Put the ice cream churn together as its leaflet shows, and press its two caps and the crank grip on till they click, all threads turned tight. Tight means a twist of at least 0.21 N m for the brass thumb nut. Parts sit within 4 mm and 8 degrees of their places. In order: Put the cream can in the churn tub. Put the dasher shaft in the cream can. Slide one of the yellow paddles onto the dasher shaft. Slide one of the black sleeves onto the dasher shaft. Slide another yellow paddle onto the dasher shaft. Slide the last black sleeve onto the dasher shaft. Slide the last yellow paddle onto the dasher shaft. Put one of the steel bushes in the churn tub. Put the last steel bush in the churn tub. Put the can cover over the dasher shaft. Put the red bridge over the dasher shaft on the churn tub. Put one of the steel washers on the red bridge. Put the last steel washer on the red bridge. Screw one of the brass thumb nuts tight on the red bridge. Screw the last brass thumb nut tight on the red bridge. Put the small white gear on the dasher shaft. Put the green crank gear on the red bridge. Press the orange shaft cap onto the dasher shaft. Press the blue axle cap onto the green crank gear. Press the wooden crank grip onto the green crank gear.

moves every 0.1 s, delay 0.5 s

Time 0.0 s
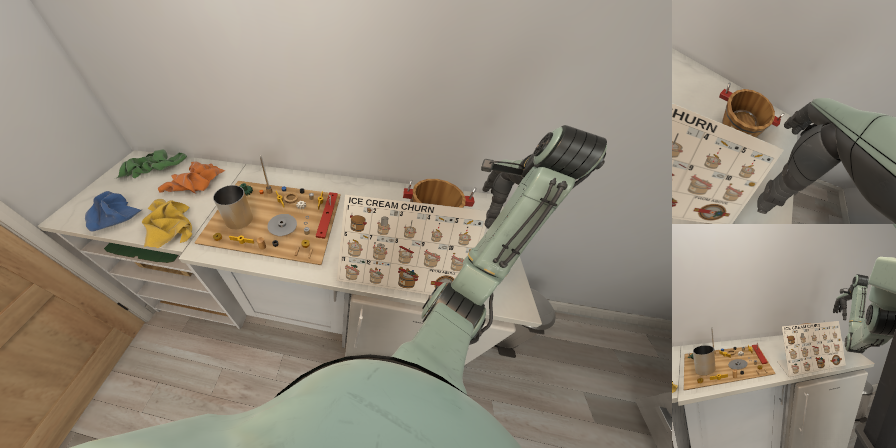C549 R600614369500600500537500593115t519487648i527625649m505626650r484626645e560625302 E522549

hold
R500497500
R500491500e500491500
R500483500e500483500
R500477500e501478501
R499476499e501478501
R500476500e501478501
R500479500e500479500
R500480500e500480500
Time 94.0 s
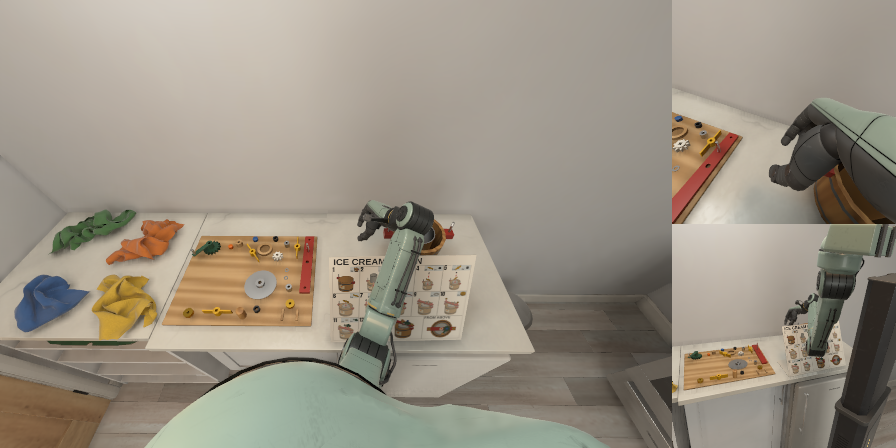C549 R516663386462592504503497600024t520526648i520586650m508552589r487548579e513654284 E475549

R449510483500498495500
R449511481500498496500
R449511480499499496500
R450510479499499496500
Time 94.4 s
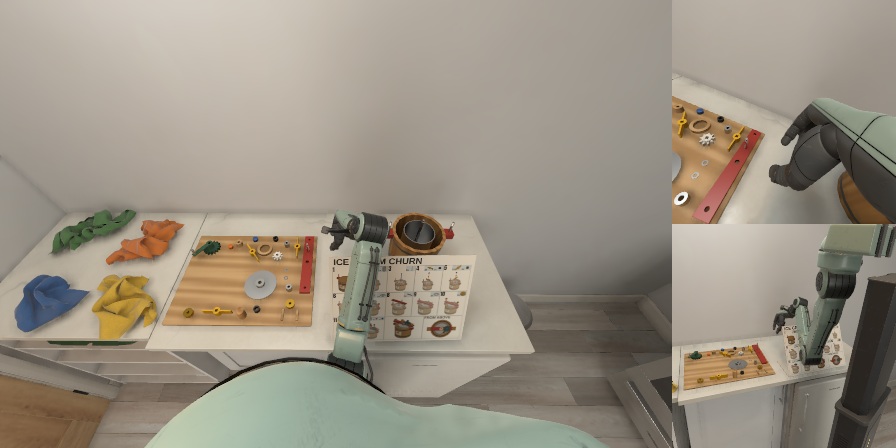C549 R493668379469595503501498600024t520526648i520586650m508552589r487548579e502659275 E475549

R450510478500498496500
R451510478500498496500
R451510477499498495500
R451510477499498495500
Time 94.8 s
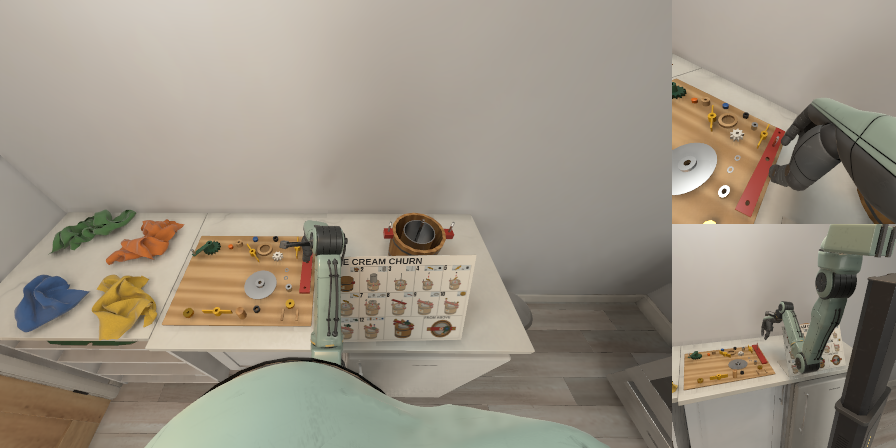C549 R471672371476597501499498600024t520526648i520586650m508552589r487548579e494662266 E475549

R451510477500499496500
R451510476500499496500
R451510476500498496500
R451511477499498496500
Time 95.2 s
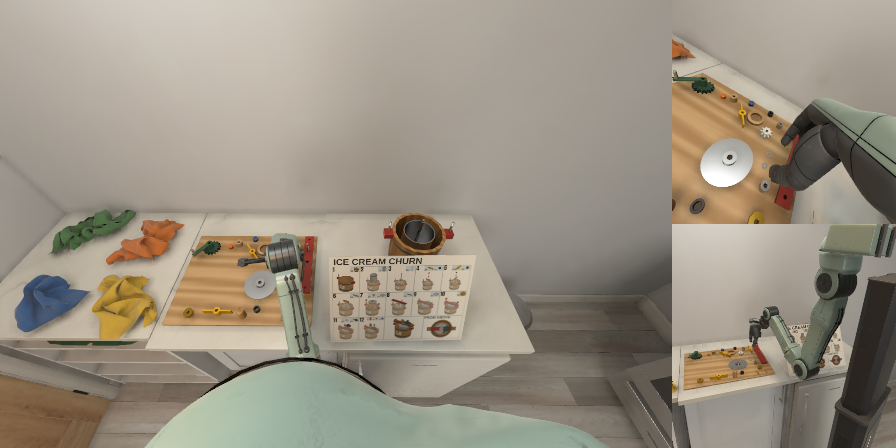C549 R449677361484599501497499600024t520526648i520586650m508552589r487548579e489663260 E475549

R451510477499498496500
R451510477500498496500
R452512477500498496500
R463520482500499497500
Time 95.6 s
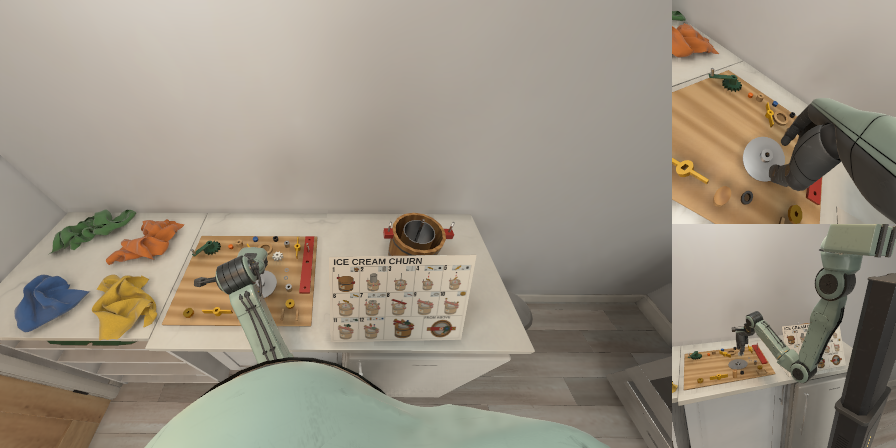C549 R428681351491600501495499600024t520526648i520586650m508552589r487548579e484663258 E475549

R476528488499499498500
R489527494
R497519499
R501510500500500501500
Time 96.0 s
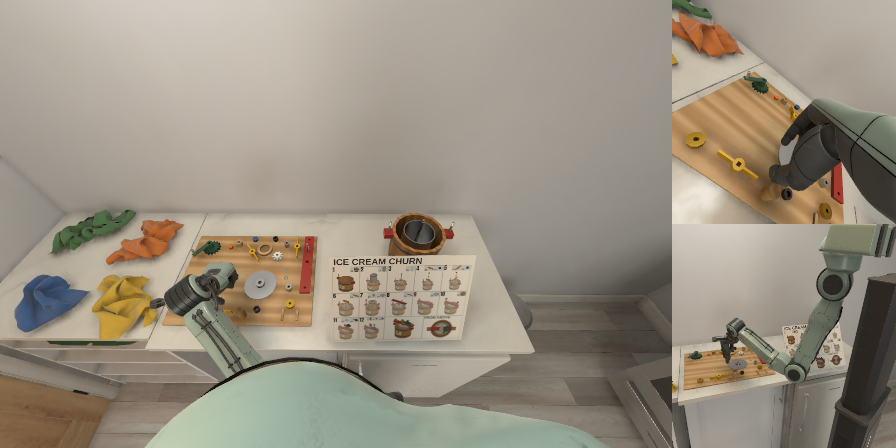C549 R407686341498600500493499600024t520526648i520586650m508552589r487548579e475662259 E475549

R501503500
hold
hold
hold
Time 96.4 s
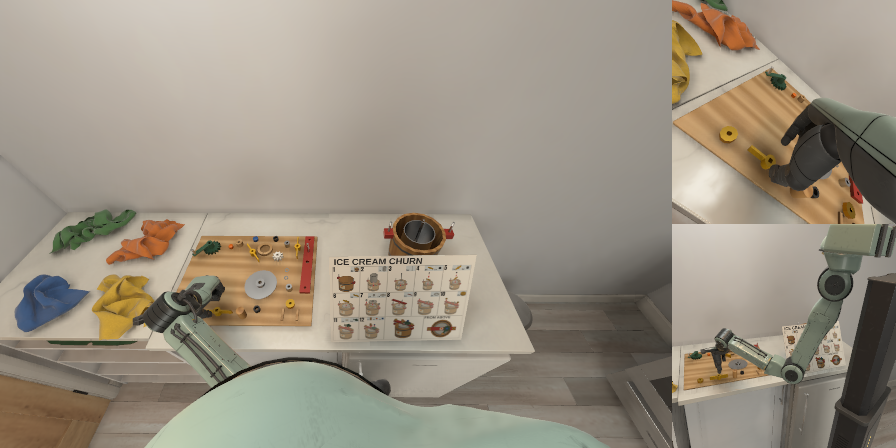C549 R400697337501600500492500600024t520526648i520586650m508552589r487548579e473662258 E475549

R500506501
R500513500
R501517500
R500517500
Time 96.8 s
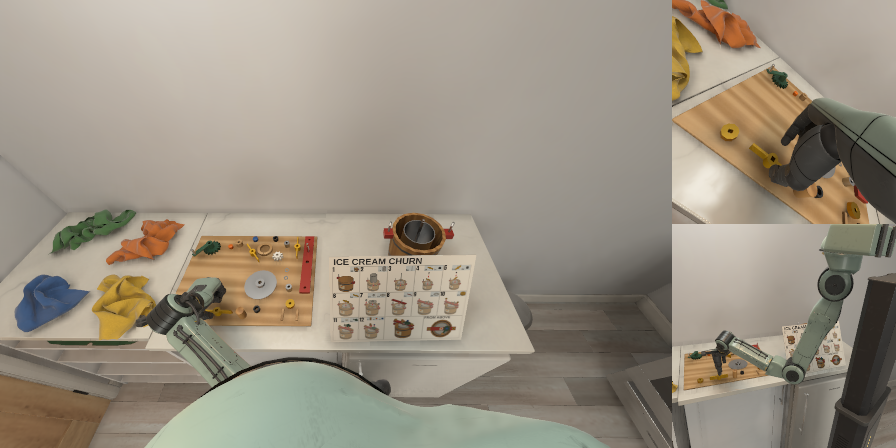C549 R400698337500600500492500600024t520526648i520586650m508552589r487548579e474662258 E475549

R500515500
R500510500
R501505500
hold
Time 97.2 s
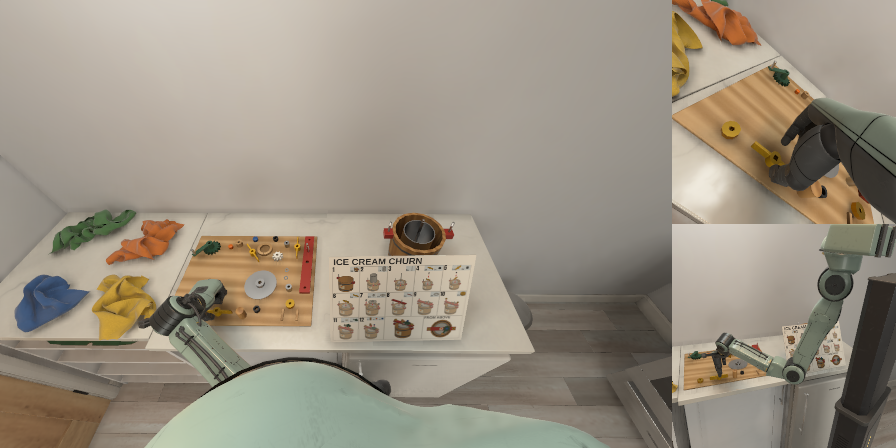C549 R400703337500600500492500600024t520526648i520586650m508552589r487548579e474662257 E475549

R500500500
hold
Rt500501501i500498500
R500501500t500504500i500494500
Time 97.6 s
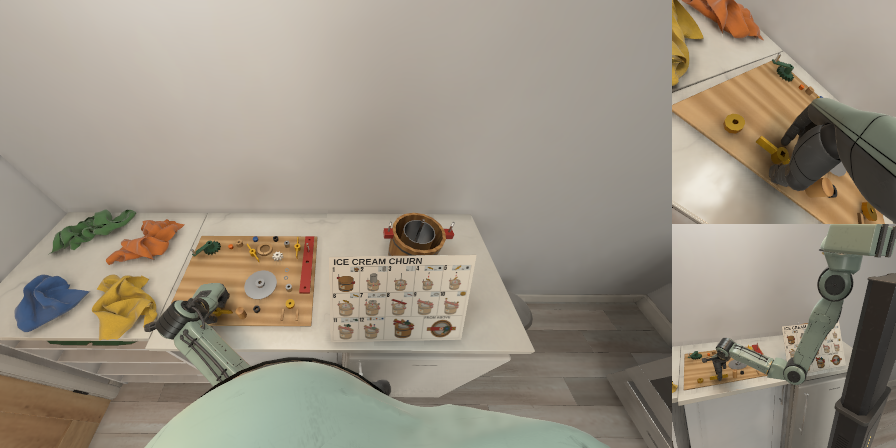C549 R400707337500600500492500600024t520526648i520586650m508552589r487548579e475662256 E475549

Rt500505500
Rt500505500i501494500
Rt500504500i501494500
Rt500504500i501494500
Rt500504500i501494500
Rt500504500i501494500
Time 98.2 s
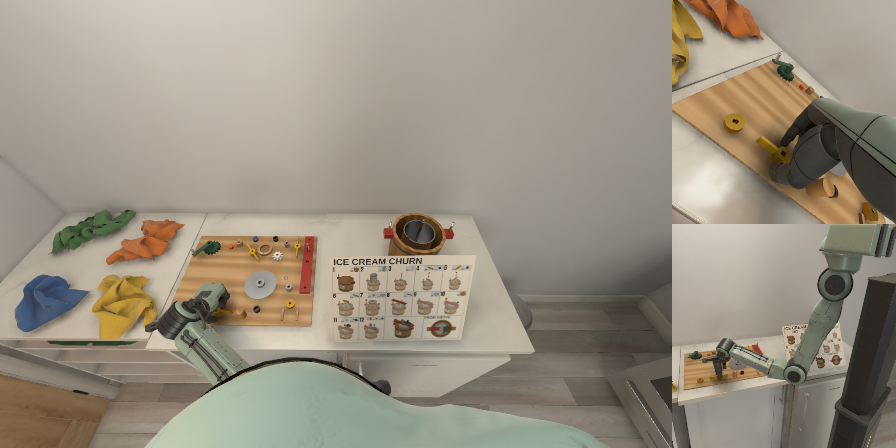C549 R400708337500600500492500600018t520529649i520581650m508552589r487548579e475662256 E475549

Rt500501499i500498499
Rt500505499i500495498m500500499r500500499
Rt501510498i501491497m500500496r500500496
R500498500t501511497
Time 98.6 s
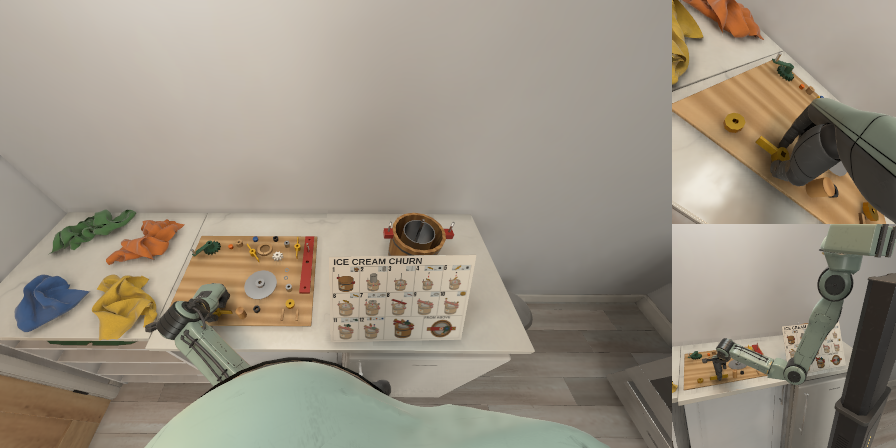C549 R400708337500600500492500600010t520534649i521574651m508552589r487548579e475662256 E475549

R500488500t501511497i502490497m500500496r500500496
R502475501i502489497m500500496r500500497
R510463505m500500496r500500497
R519457509i501489497m500500496r500501497
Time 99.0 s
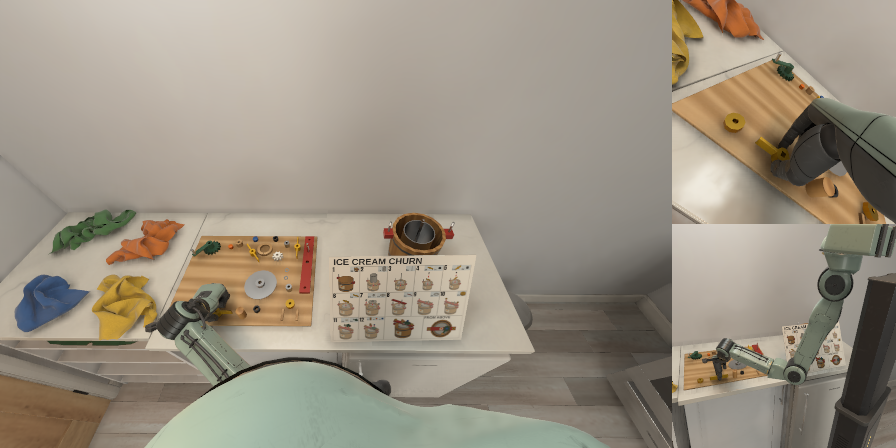C549 R400708337500600500492500600009t520535649i521573650m508552588r487548578e475662256 E475549

R531463515
R540474521m500500496r500501497
R546482523
R548486523m500501497r500501498
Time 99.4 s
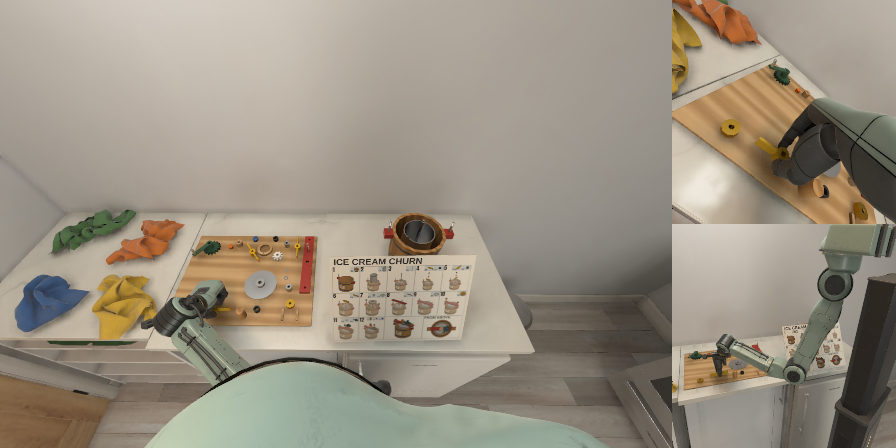C549 R402698338500600500492500600008t519536648i522573650m508552582r487548573e475662257 E475549

R548487523
R548487524m500501499r500502499
R548487524
R547487524
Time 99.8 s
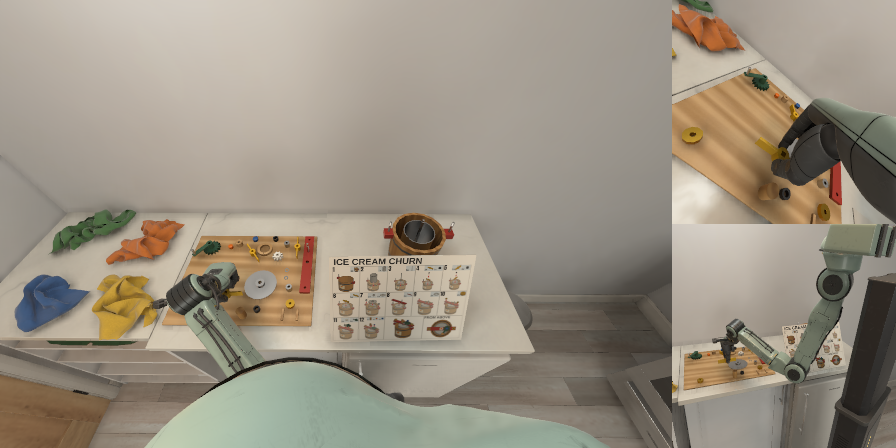C549 R418685346499600500492500600008t519535648i521573650m509553578r486550569e479662259 E475549

R547487524
R548487524
R548488523
R548488522
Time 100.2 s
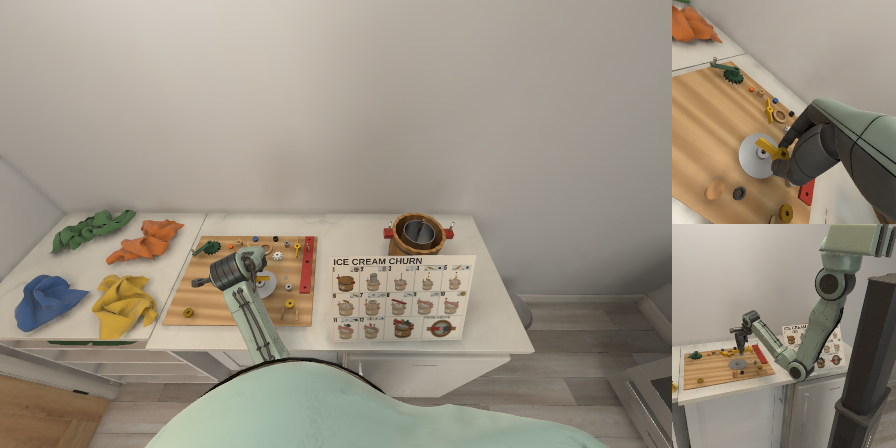C549 R439679357499600500492500600009t519535648i521573650m509554576r486552568e484663261 E475549

R549487521
R549487520
R549486519
R550486519
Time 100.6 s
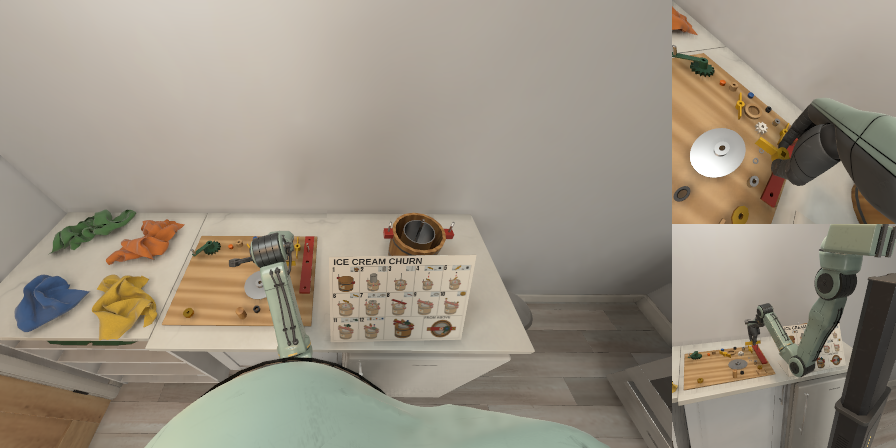C549 R460674367499600499492500600009t519536648i521573650m509554576r486552568e488662268 E475549

R550487517
R551487516
R551486515
R551486514
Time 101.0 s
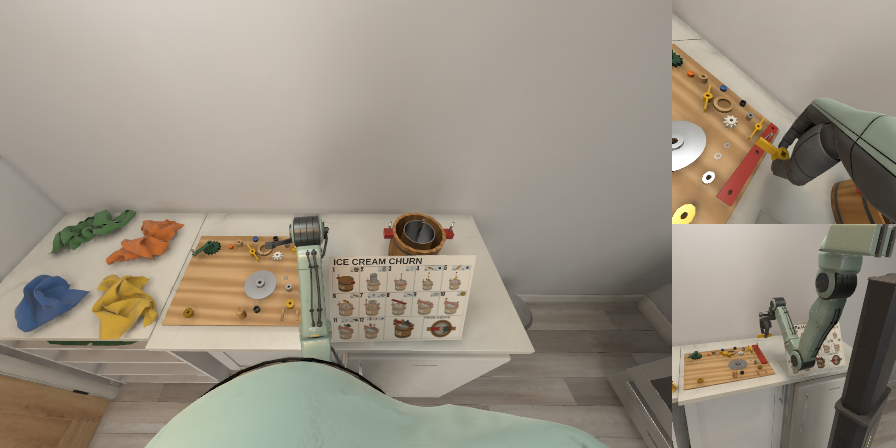C549 R482668376499600500492500600009t519536648i521573650m509554576r486552568e494659276 E475549

R551486513
R551486512
R552486511
R552486510
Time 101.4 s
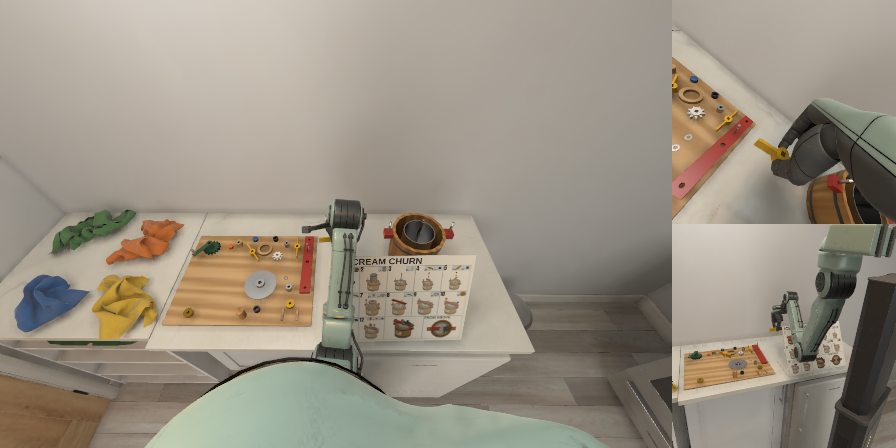C549 R504662384500600500492500600009t519536648i521573650m509554576r486552568e502655285 E475549

R552486510
R552487511
R552486511
R551486510
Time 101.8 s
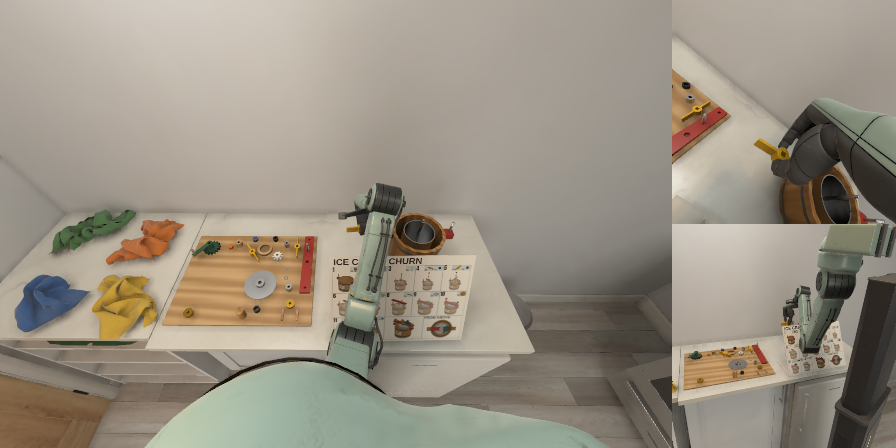C549 R527656389500600500492500600009t519536648i521573650m509554576r486552568e513649294 E475549

R552486510
R550487510
R543494509
R534502507
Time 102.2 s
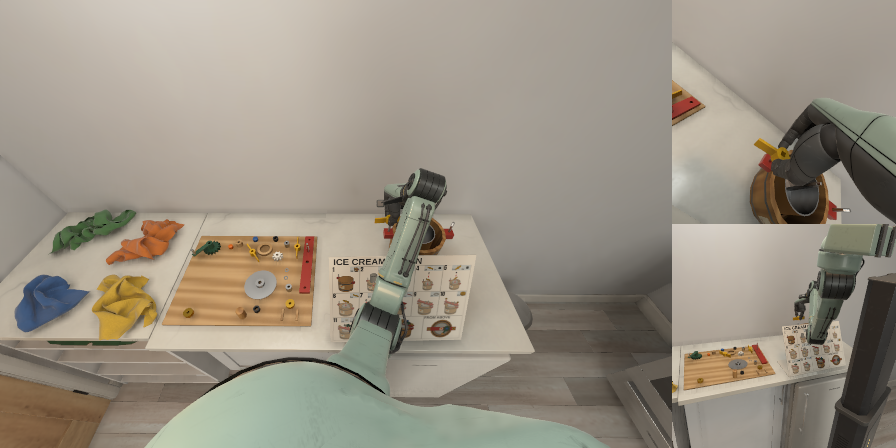C549 R550650394499600499492501600009t519536648i521573650m509554576r486552568e526640301 E475549

R518510504
R504513501
R498510499
hold
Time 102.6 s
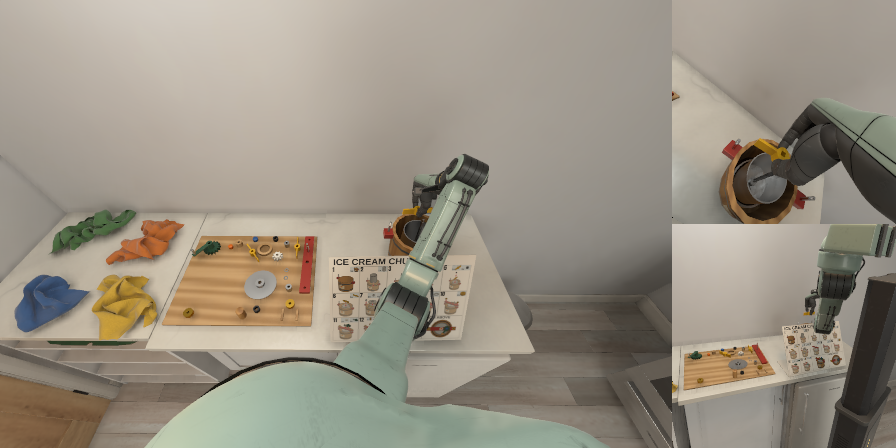C549 R572646398499600499492501600009t519536648i521573650m509554576r486552568e538629306 E475549

hold
R500500500
hold
hold
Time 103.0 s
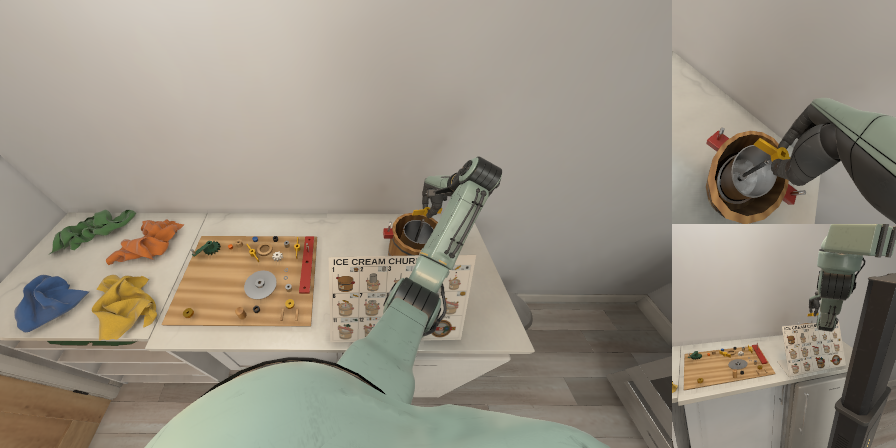C549 R577650399500600500492500600009t519536648i521573650m509554576r486552568e540629305 E475549

hold
hold
R500507500503505500500
R499514500505509499500
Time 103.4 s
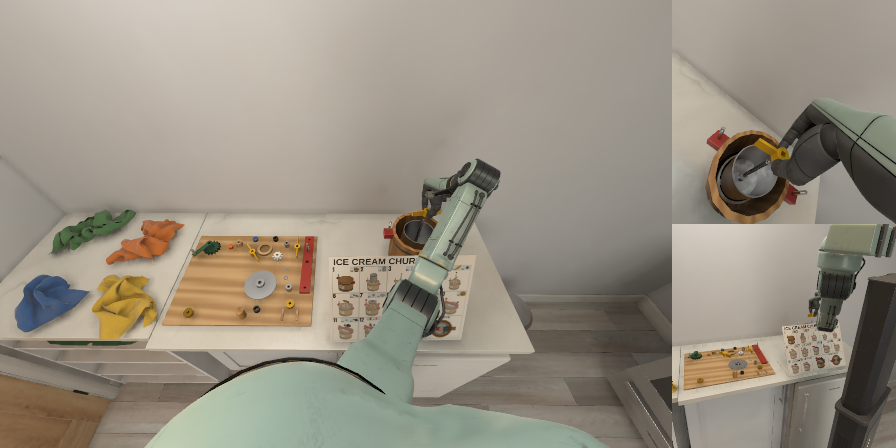C549 R576650399500600500492500600009t519536648i521573650m509554576r486552568e540629305 E475549

R498515499504508499500
R499512500502505500500
R500512500501502500500
R500511500
R500511500
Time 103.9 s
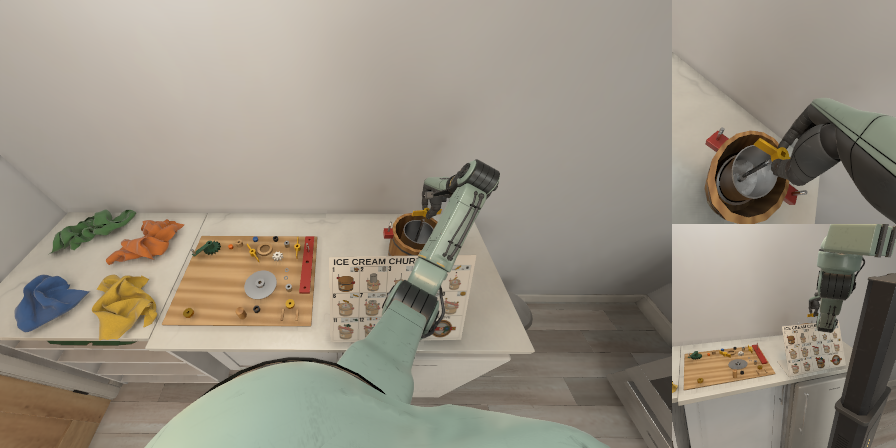C549 R577652399500600502497498600009t519536648i521573650m509554576r486552568e537633303 E475549

R499509500
R499506500
hold
Rt502510498r500500499
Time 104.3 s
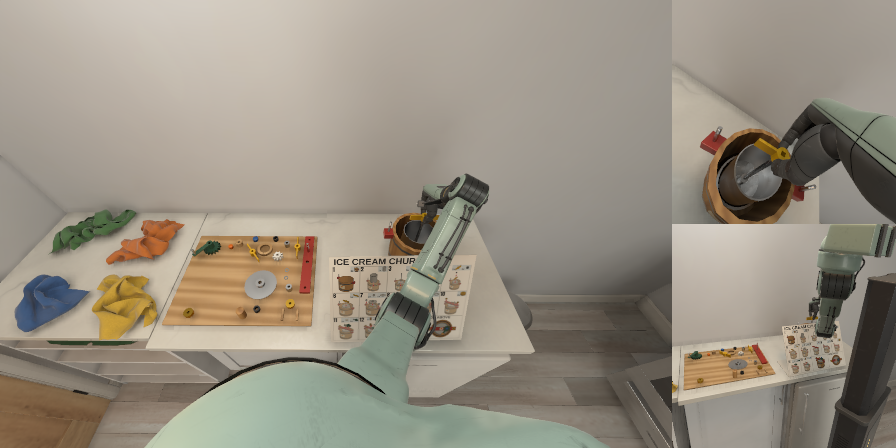C549 R576658399501600505503495600009t519536648i521573650m509554576r486552568e536636300 E475549

hold
R500501500
R500507500500500503500
R501515499500500506500
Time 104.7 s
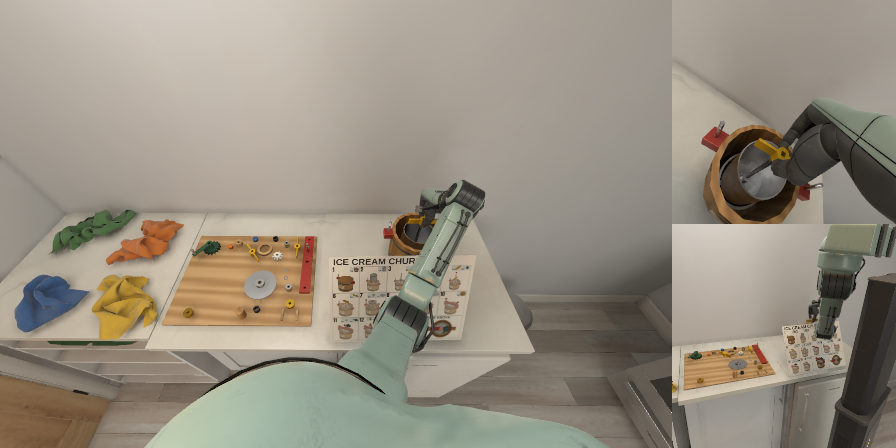C549 R576661400501600505503495600009t519536648i521573650m509554576r486552568e535637300 E475549

R502521499500500507500
R502523500501500507500
R502523500501500507500
R501522499500500506500
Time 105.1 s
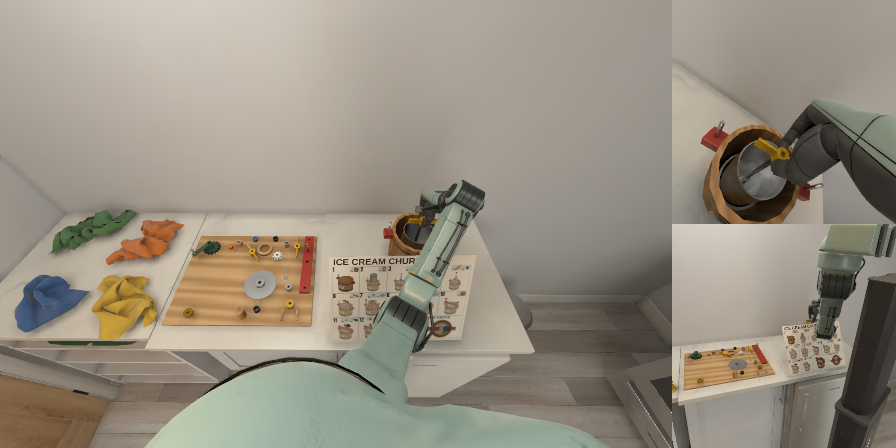C549 R576662400500600505503495600009t520535649i521572650m509554576r486552567e535637300 E475549

R500518499500500503500
R500514500501500502500
R500512500
R500509500
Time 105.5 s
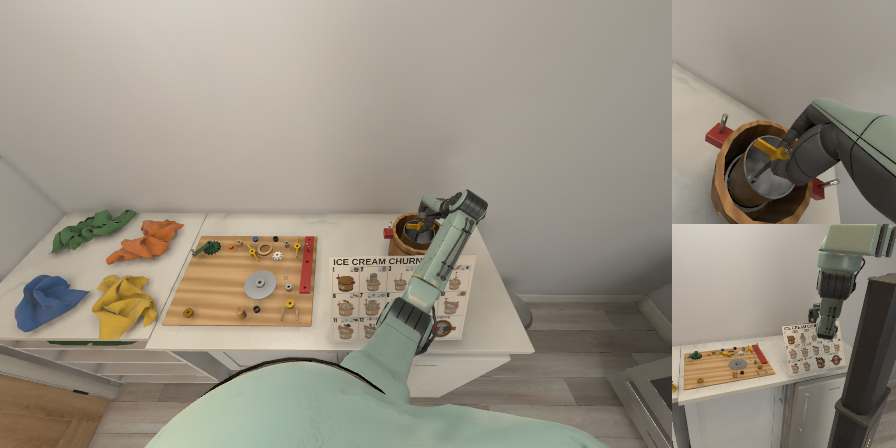C549 R576671400490599506503495600009t520535649i521572650m509554576r486552567e537637298 E475549

R500506499
hold
hold
hold
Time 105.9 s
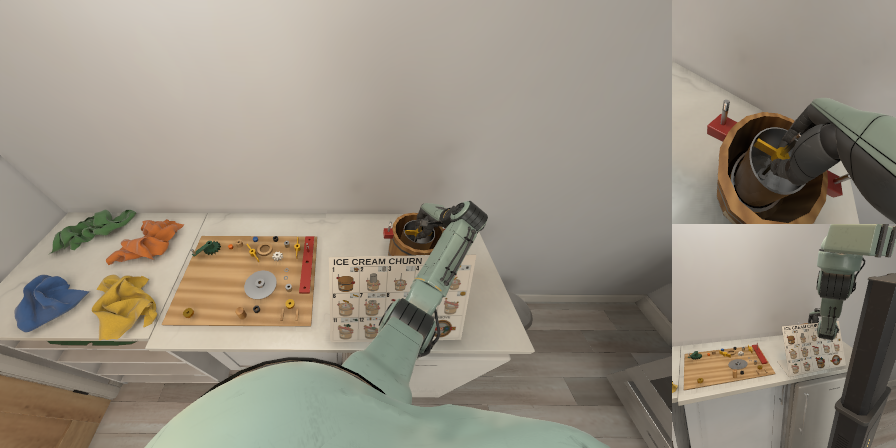C549 R576679399484599506503495600009t520535649i521572650m509554576r486552567e538637298 E475549

R500499500t501505499i501495499
R500498500t500501500i500499500
Rt500499500i500501500
R500497500
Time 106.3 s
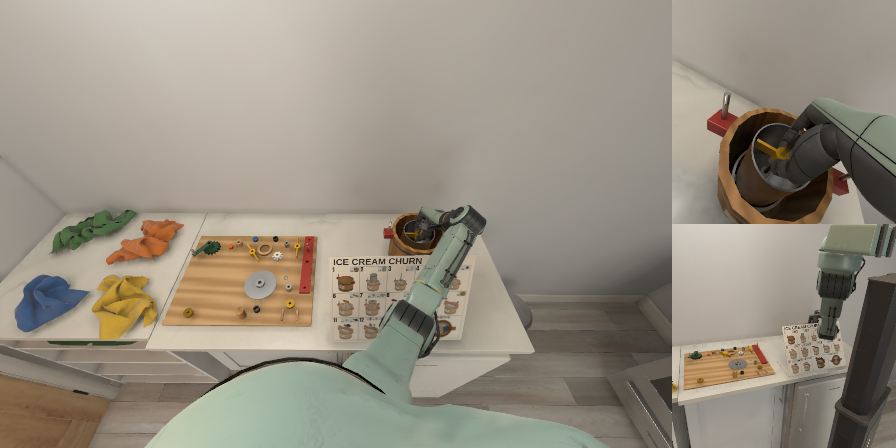C549 R577681399484599506503494600009t520535649i521572650m509554576r486552567e538637297 E475549

R500488500t500499500i500501500
R500476500t500499500
R500463500t500495500i499505500m500500501r500500501
R498453500t500492500i499509499m500500502r500498506
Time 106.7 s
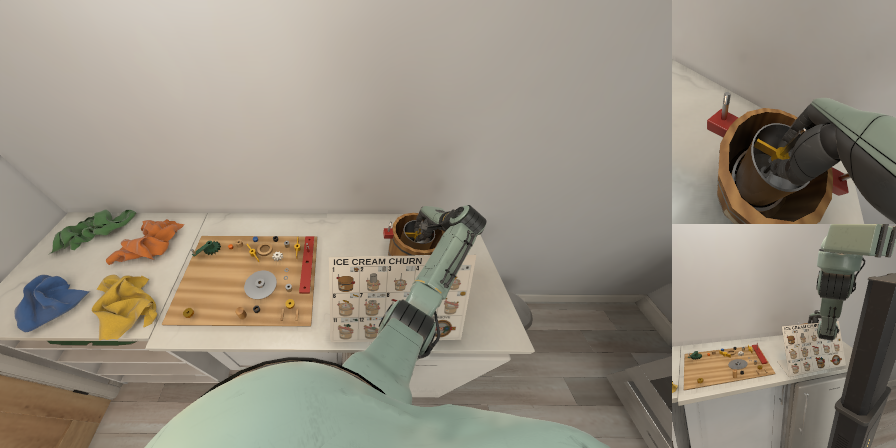C549 R577680399484599506503494600010t520534649i521574651m509554576r486552567e538637297 E475549

R493449501i499510499m500499508
R486452502499499500500t500497500m500499505r500499506
R472463504499498500500t500500499m499500507r500499506
R458478505499498499500t500501500m499500507r500499506
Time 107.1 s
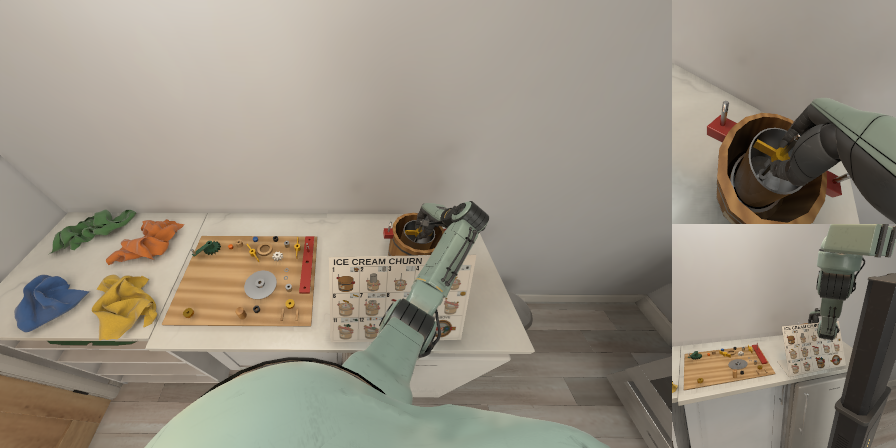C549 R577673399485599506504494600013t520533649i521575651m509554576r486552567e539636298 E475549

R450496506498498499500r500499504
R448509507498498499500
R449515507499497499500
R450517506500497499500m500500501
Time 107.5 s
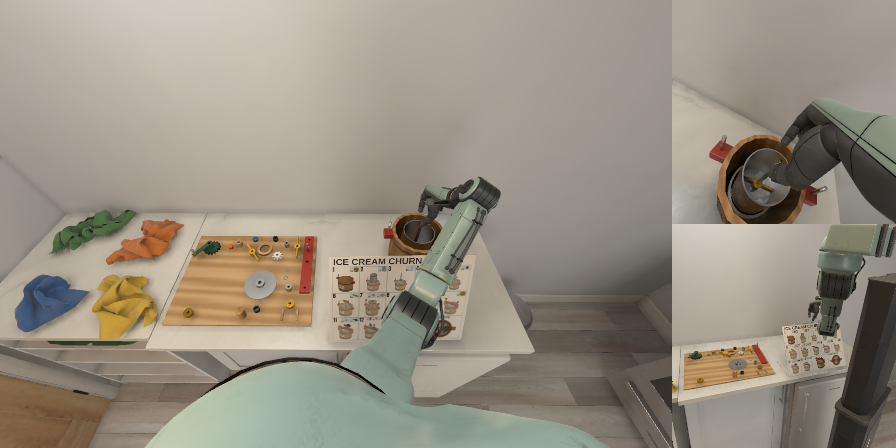C549 R572652400485599506503494600024t519526649i520586650m509553582r487550574e538633303 E475549

R451518506500498498500
R450518506500498498500
R450517506499498499500
R450517506499498499500
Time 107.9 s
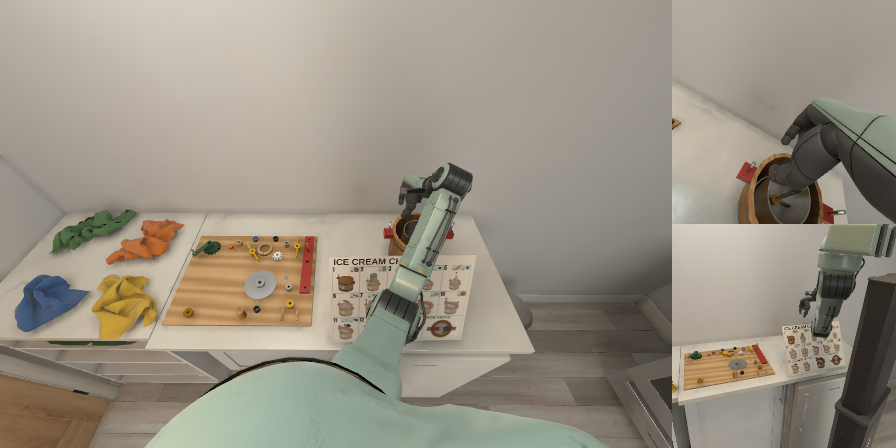C549 R551651403487599504500496600024t520527649i520586650m508553589r487549579e527638303 E475549

R451518506500498499500
R451518506500498499500
R451517506500498498500
R450517506500497498500
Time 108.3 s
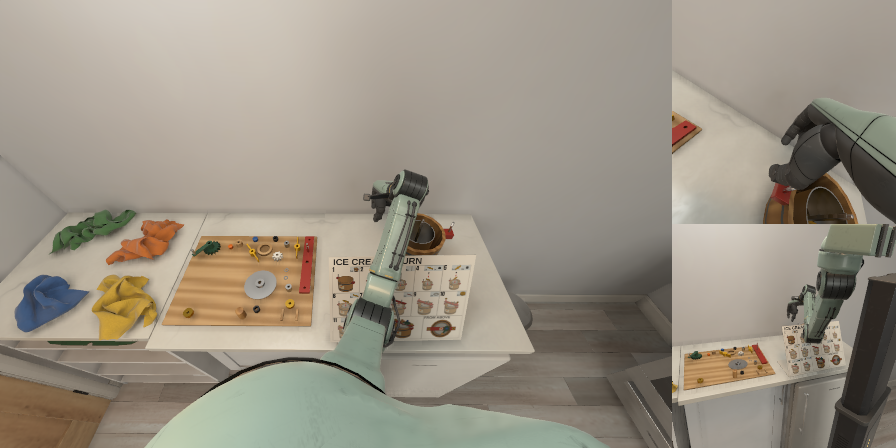C549 R529659405490599503497496600024t520527649i520586650m508552589r487549579e515644301 E475549

R450518506
R450517506500498499500
R451517506500498498500
R451517506500498498500
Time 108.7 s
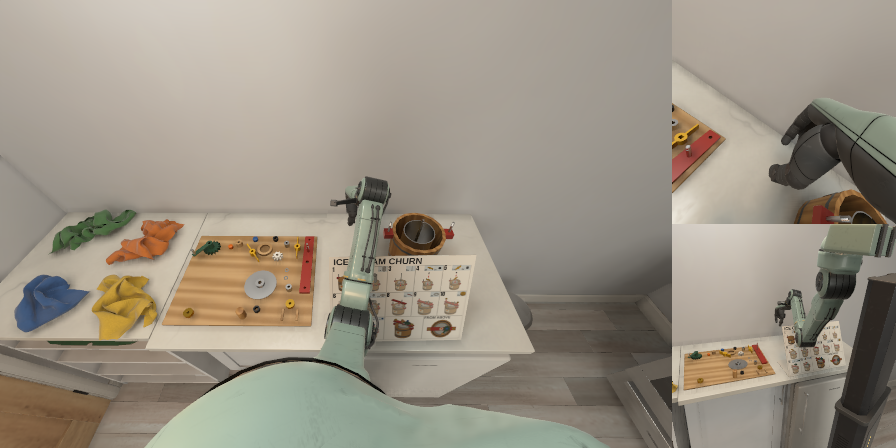C549 R508667408492600502494497600024t520527649i520586650m508552589r487549579e504646300 E475549

R451517506500498499500
R450517506500498499500
R451517506500498498500
R451517506501498498500
